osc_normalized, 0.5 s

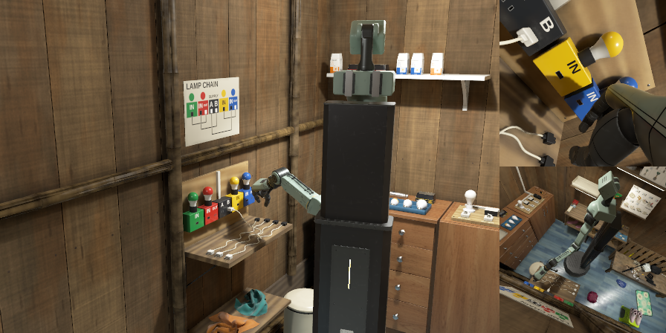R 475 522 118, 49 6 -87, 35 90 26, 14, tips 19 33 148, 20 80 150, 8 52 89, -13 48 79. Base. Camera -1783 -185 843, 92 32 -22, 32 -95 0

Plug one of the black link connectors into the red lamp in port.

[0.125, 0.081, -0.242, -0.311, -0.248, 0.390, 0.75, 0.000, 0.000, 0.000, 0.000, 0.000, 0.000, 0.000, 0.000, 0.000, 0.000, 0.000, 0.000, 0.000, 0.000, 0.000]
